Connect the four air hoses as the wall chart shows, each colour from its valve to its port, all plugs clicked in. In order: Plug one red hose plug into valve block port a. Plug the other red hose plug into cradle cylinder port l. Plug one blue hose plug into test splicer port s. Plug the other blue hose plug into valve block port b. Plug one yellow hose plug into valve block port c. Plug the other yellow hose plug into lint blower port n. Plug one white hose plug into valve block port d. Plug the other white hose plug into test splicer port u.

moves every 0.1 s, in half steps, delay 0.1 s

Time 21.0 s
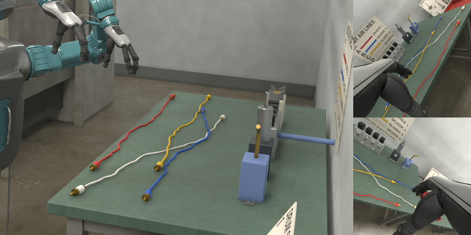C517 R432575623500600500580500440096t515488623i521606624m504606625e358549593 L457602710500600500420500560096t515512623i521394624m504394625e429600780

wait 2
R500502500
hold
Re498494498 L500502500e493494505
Le488490508
R500500500e496490497 Le488488510
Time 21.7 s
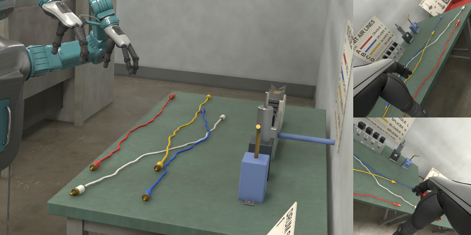C517 R433576623500600500580500440096t515488623i521606624m504606625e358549593 L457602710500600500420500560096t515512623i521394624m504394625e429599780

Re498490498 Le488488508
Re496488497 Le488486510
Re496488497 L500500500e486484509
Re496486497 Le485482511
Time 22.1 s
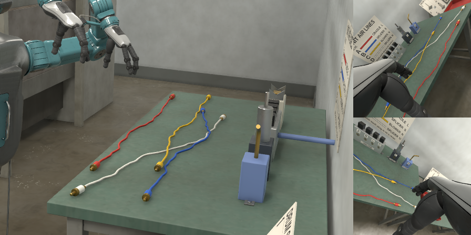C517 R433576623500600500580500440096t515488623i521606624m504606625e358547592 L457602710500600500420500560096t515512623i521394624m504394625e426596782

Re496484497 Le483478511
R500502500e496482497 Le481476512
Re496482497 Le481476512
Re494480499 Le481474512
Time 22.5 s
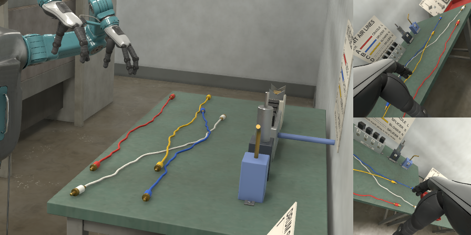C517 R432576623500600500580500440096t515488623i521606624m504606625e357543592 L457602710500600500420500560096t515512623i521394624m504394625e423592785

Re494478499 Le481470512
Re496478497 Le481468512
Re496476497 Le481466512
Re496476499 L500502500e481464512
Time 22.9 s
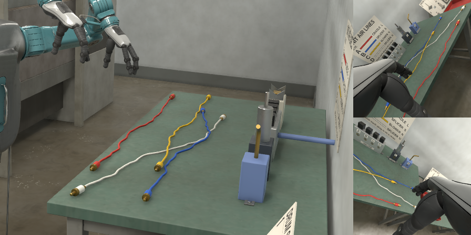C517 R433576623500600500580500440096t515488623i521606624m504606625e356539592 L457602710500600500420499560096t515512623i521394624m504394625e419586787

Re496476499 Le483462513
Re496474499 Le483462511
Re496472501 Le483460511
Re496474501 Le486460509
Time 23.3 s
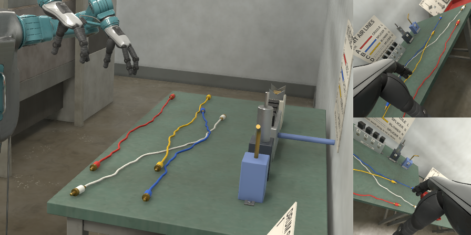C517 R433576622500600500580500440096t515488623i521606624m504606625e355533591 L457602710499600500420499560096t515512623i521394624m504394625e416578790

Re498476502 Le488464508
Re498476502 Le491468506
Re500478500 Le493470507
Re500476502 Le493466507
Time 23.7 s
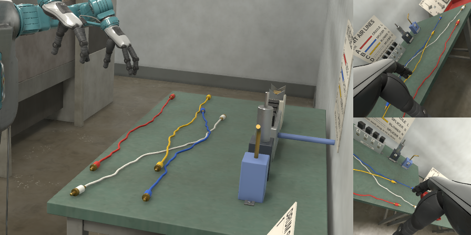C517 R433576622500600500580500440096t515488623i521606624m504606625e355528592 L457602710499600500420499560096t515512623i521394624m504394625e413570792

Re500474502 Le493464505
Re500474502 Le495462505
Re500474502 Le495460505
Re499474504 Le495458503
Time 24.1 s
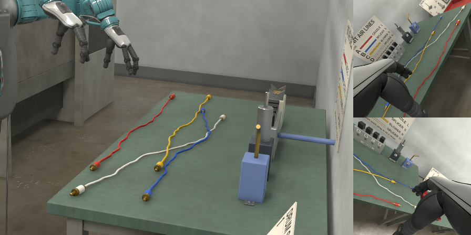C517 R432576622500600500580500440096t515488623i521606624m504606625e354523592 L457602710500600500420500560096t515512623i521394624m504394625e412563793

Re499476504 Le497462504
Re502480502 Le500466502
Re502478502 Le500464502
Re501476504 L500498500e500458500
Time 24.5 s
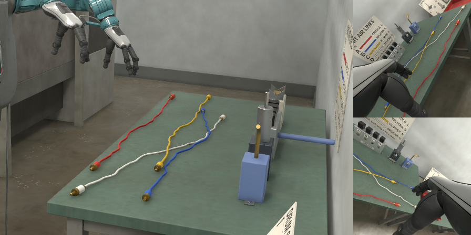C517 R433576622500600500580500440096t515488623i521606624m504606625e355518593 L457602710500600500420499560096t515512623i521394624m504394625e411554793

Re501476504 Le502458500
Re501478504 Le502460498
R500500500e501478504 Le504460499
Re501480504 Le505462497
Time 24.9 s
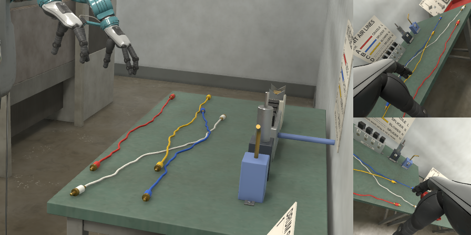C517 R432576622500600500580500440096t515488623i521606624m504606625e355513594 L457602710500600500420500560096t515512623i521394624m504394625e412546793

Re502482502 Le505464497
Re504482503 Le507460495
Re503478505 Le509452494
Re503478507 Le512448490
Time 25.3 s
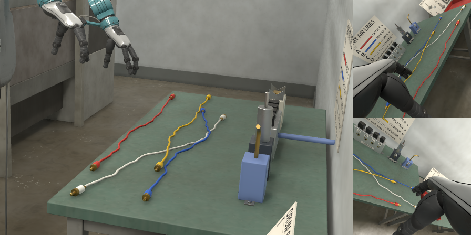C517 R432576623500600500580500440096t515488623i521606624m504606625e355509595 L457602710500600500420500560096t515512623i521394624m504394625e413537792

Re503480505 L498500500e515450489
Re503480505 Le515452489
Re503480505 Le515452487
R500498500e503480505 Le518450483
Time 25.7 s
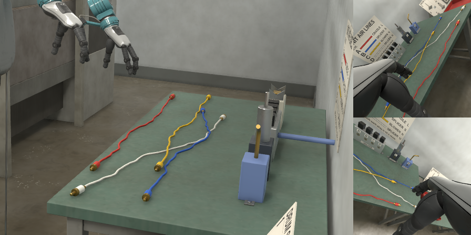C517 R432576623500600500580500440096t515488623i521606624m504606625e356504596 L457602710500600500420500560096t515512623i521394624m504394625e416527790

Re503484505 Le518454483
R500498500e503486505 Le518458483
Re503488505 Le516462483
Re501488504 L500498500e516464483
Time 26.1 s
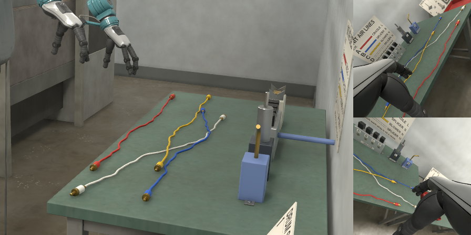C517 R432576623500600500580500440096t515488623i521606624m504606625e357501597 L457602710500600500420500560096t515512623i521394624m504394625e420517786

Re502490502 Le516466483
Re502490502 Le516468483
Le514472482
Le513476484
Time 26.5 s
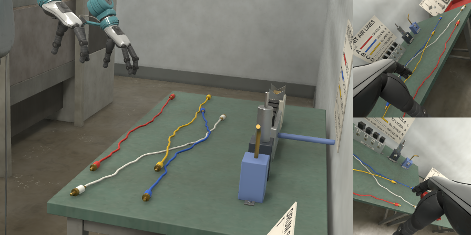C517 R432575623500600500580500440096t515488623i521606624m504606625e357498598 L457602710500600500420500560096t515512623i521394624m504394625e424510782

Le511478484
R500498500 L500498500e511482488
Le508484489
hold
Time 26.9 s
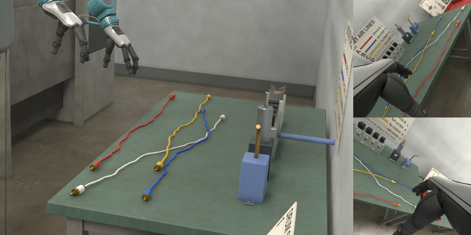C517 R432575623500600500580500440096t515488623i521606624m504606625e358497599 L457602710500600500420500560096t515512623i521394624m504394625e426505779

hold
hold
hold
B501501501
B506503503
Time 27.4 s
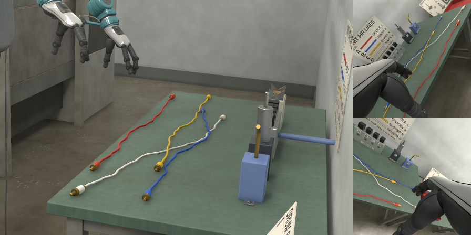C517 R432575623500600500580500440096t515488623i521606624m504606625e358497599 L457602710500600500420500560096t515512623i521394624m504394625e427504778

B514506508
L504502499500500502500 B523511513
B531515517
B538519521
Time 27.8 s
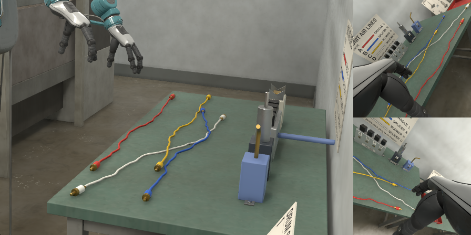C517 R439575624500600500581500442096t515488623i521606624m504606625e366497598 L462601712500600500419500558096t515512623i521394624m504394625e431504779

B544522525
L500500500 B550525529
B554527531
B557529533
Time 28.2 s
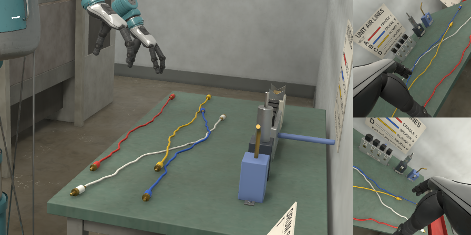C517 R465575629500600500585500448096t515488623i521606624m504606625e393497598 L481601719500600500414500552096t515512623i521394624m504394625e445504783

B560530534
B561531535
B561531535
B559530534
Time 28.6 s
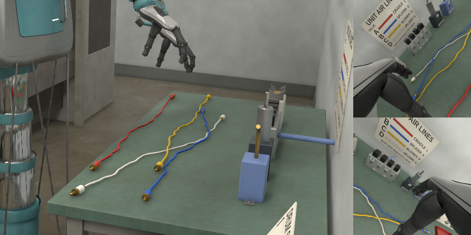C517 R500575639500600500590500457096t515488623i521606624m504606625e431497601 L506601730499600500410500543096t515512623i521394624m504394625e463504791

B557529533
B554528531
B550525529
B545522526
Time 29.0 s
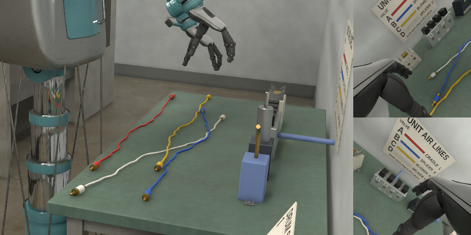C517 R532575653500600500594500466096t515488623i521606624m504606625e468497608 L530602744499600500406499533096t515512623i521394624m504394625e480504800

B539519522
B532515518
B524511514
B515508509
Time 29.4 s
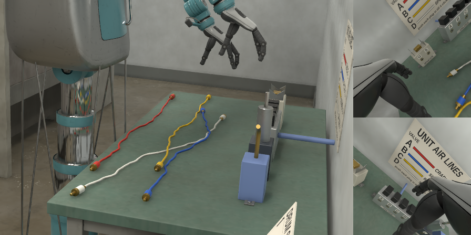C517 R554576664500600500596500473096t515488623i521606624m504606625e493497615 L545602755499600500404499527096t515512623i521394624m504394625e492504807

B507504504
hold
hold
hold
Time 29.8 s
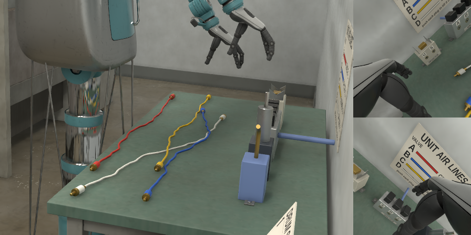C517 R558575668500600500597500475096t515488623i521606624m504606625e498497617 L548602758499600500403499525096t515512623i521394624m504394625e494504809

hold
hold
hold
hold
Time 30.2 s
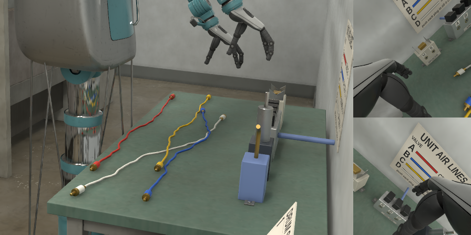C517 R558575667500600500597500475096t515488623i521606624m504606625e498497617 L548602758499600500403499525096t515512623i521394624m504394625e494504809

hold
hold
L501498506
L501496515502498498500
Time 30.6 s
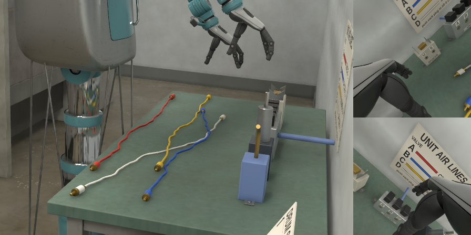C517 R558575667500600500597500475096t515488623i521606624m504606625e498497617 L548602758499600500403499525096t515512623i521394624m504394625e494504809

L502494521503498496500e473512513
L500492529505498495500e461518521
L498490538506496493500e452522525
L497490544506494493500e446522524
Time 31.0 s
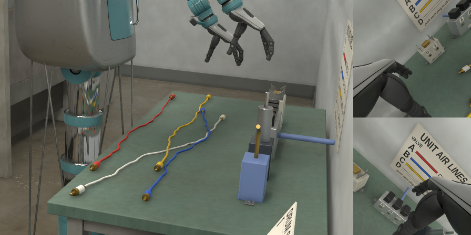C517 R558575667500600500597500475096t515488623i521606624m504606625e498497617 L548600763502600503403502523096t515512623i521394624m504394625e489506812

L494490548507494493500e436530524
L491490553509494494500e428536522
L484492558509494496500
L478496559509494496500e414546513
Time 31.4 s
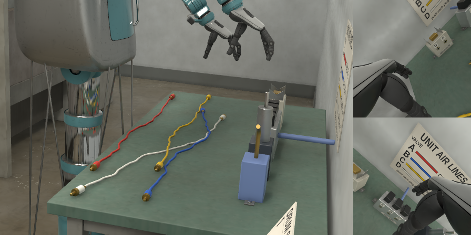C517 R558575667500600500597500475096t515488623i521606624m504606625e498497617 L547598774506599508402505519096t515512623i521394624m504394625e476512817

L470500557509496498500e407554505
L464502554509496498500e403560496
L459508551508496500500e405562487
L454512544506496501500e407566475
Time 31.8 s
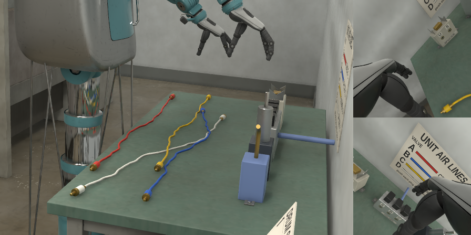C517 R558575667500600500597500475096t515488623i521606624m504606625e498497617 L540598786508599514401506516096t515512623i521394624m504394625e456523818

L450516535505498503500e410570463
L447520528e414570454
L447524520502500502500e419568445
L447526510501502504500e427568436
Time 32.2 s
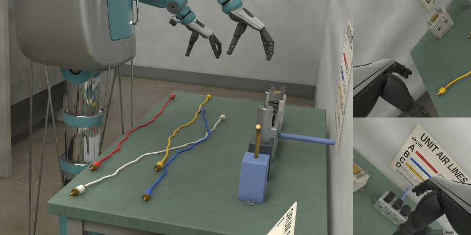C517 R558575667500600500597500475096t515488623i521606624m504606625e498497617 L529602793506598517401503515096t515512623i521394624m504394625e437538811

L449526500499504504500e436562432
L451526492498506502500e443554429
L454526486498506502500e452550427
L459524481498506502500e460546426
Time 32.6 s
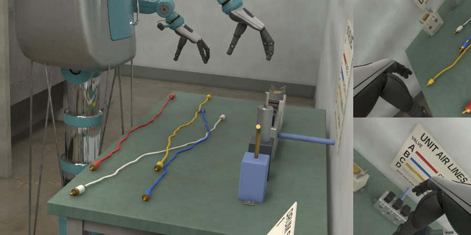C517 R558575667500600500597500475096t515488623i521606624m504606625e498497617 L518607793505599515402502518096t515512623i521394624m504394625e423551797

L465522481498506502500e467538430
L472520478496506499500e474530438
L476516479496504499500e481524445
L479512481498504500500e485520454
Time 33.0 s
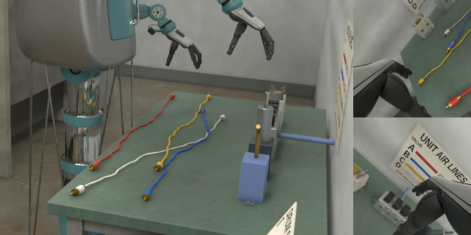C517 R558575667500600500597500475096t515488623i521606624m504606625e498497617 L511612788505599512403503522096t515512623i521394624m504394625e415559782

L485510485498504500500e489514463
L490508488e493510474
L495504495e497506487
Le499502496
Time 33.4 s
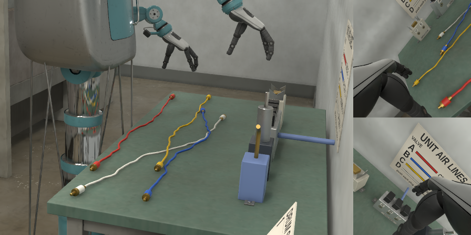C517 R558575667500600500597500475096t515488623i521606624m504606625e498497617 L508614785506599511403503524096t515512623i521394624m504394625e413562774

L500500500
hold
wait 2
R497502504
R494504511504498501500
